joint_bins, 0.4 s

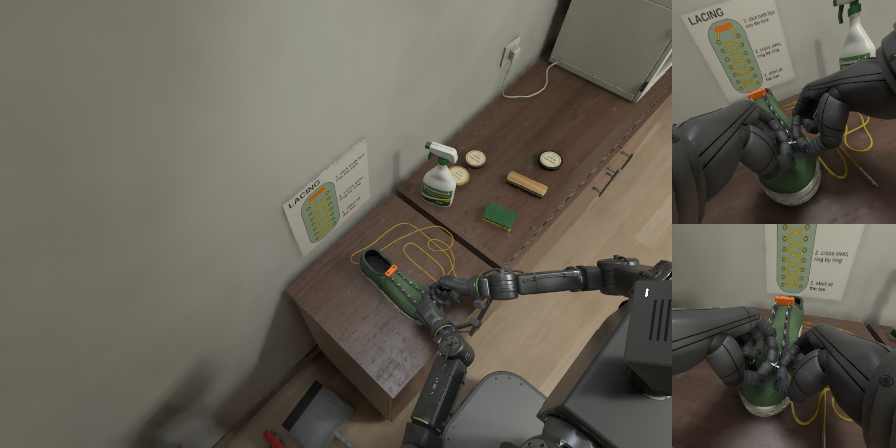R joints 9 32 -45 113 5 -41 77, 456 -28 62, 16 63 -76, 99 -9 13, 0, tips 14 32 90, 16 44 92, 6 36 57, -8 34 52, -18 33 47. L joints 31 32 -76 112 -16 -54 98, 457 -14 64, 28 -45 -85, -95 0 -31, 0, tips 15 -32 90, 16 -44 91, 6 -37 60, -9 -33 54, -18 -33 48. Torso joints 780. Base. Camera 256 398 1295, 41 -29 -86, -71 -70 -10

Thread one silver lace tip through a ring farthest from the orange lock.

128 128 128 128 128 128 128 12 128 125 128 128 132 128 128 128 130 128 128 130 128 128 129 128 128 128 128 128 128 128 0 128 127 128 128 129 129 128 128 125 128 128 126 128 128 126 128 128 128 128
